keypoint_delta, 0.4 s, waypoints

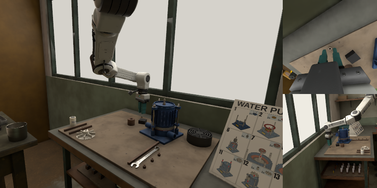R 16 323 1021, 0 100 -1, 58 0 -81, 22. Base. Camera 378, 1 20 98, 100 -4 0

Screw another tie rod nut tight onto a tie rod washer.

R499528499503499503500499501 B500500500
